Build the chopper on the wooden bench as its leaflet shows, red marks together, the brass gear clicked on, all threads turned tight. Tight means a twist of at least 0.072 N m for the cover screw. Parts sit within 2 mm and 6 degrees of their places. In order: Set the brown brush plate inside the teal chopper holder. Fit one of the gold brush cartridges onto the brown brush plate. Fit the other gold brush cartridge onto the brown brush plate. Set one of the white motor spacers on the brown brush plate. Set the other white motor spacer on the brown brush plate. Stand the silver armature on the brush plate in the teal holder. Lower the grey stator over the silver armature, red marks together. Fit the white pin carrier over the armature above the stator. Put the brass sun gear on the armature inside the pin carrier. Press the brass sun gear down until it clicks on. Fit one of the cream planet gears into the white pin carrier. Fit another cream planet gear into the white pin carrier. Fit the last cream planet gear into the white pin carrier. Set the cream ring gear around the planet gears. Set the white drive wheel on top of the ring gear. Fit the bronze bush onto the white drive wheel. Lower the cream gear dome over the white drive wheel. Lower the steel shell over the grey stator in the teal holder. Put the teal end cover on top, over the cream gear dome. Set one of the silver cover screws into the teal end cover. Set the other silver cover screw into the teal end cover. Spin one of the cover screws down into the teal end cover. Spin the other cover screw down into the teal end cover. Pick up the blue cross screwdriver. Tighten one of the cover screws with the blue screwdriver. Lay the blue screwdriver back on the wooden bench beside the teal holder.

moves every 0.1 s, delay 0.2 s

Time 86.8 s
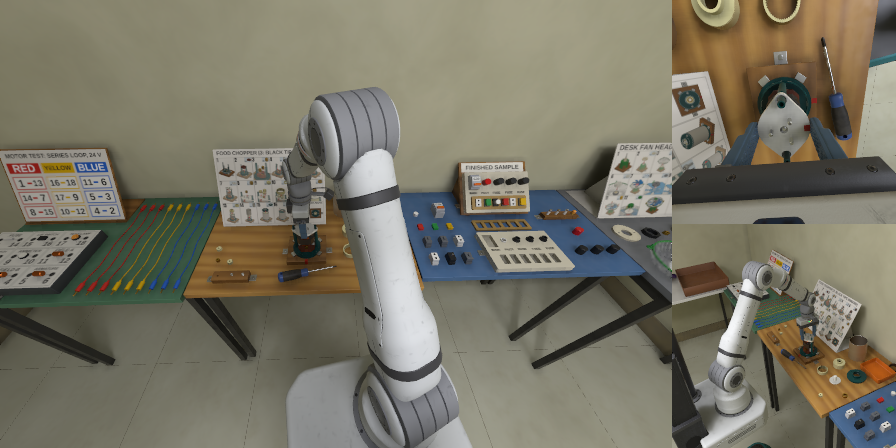C545 R472648393500600500502500400062e503533325

R500505500
R500504500
R500502500
hold
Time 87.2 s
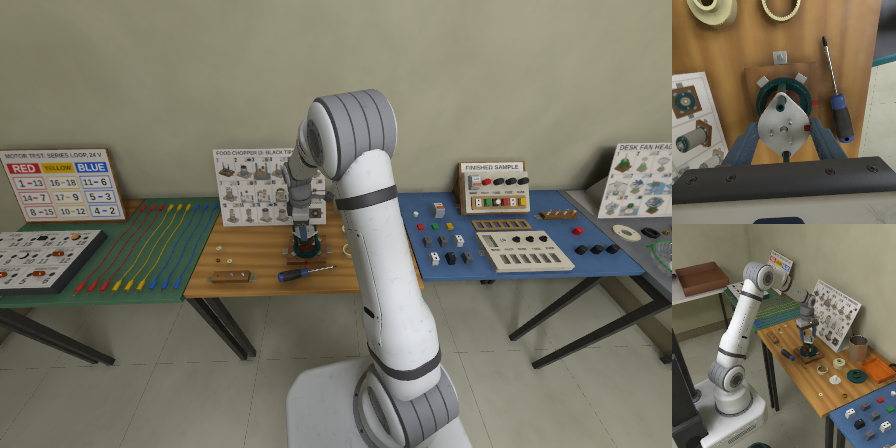C545 R472650393500600500502500400062e502534325

R500500500
hold
hold
R500500500500500500510
R500500500500500500506
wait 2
R500497500
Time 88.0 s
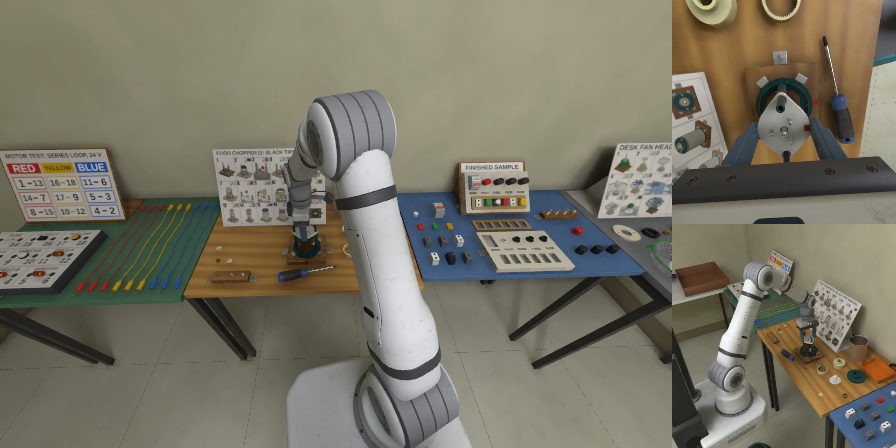C545 R472651393500600500502500400068e502534326

R500490500
R500481500
R497473499
R489471498500499500500
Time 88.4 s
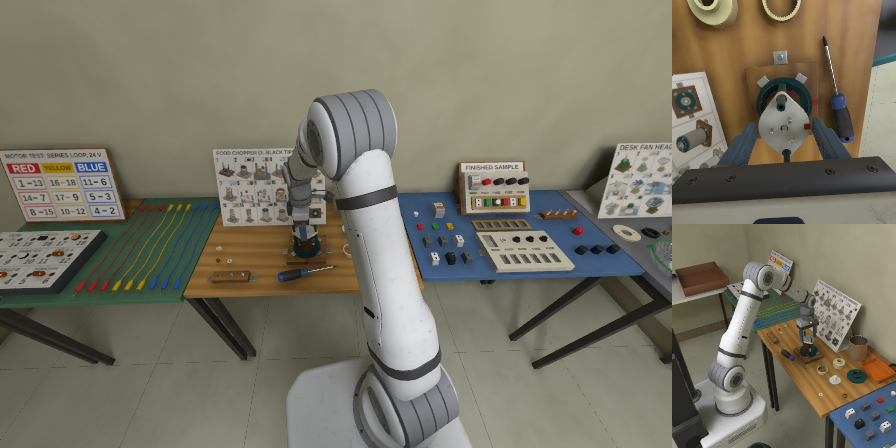C545 R472648393500600500502500400068e503532324

R475479497499496500500
R462491497499494500500
R453500496500493500500
R450506495500493500460
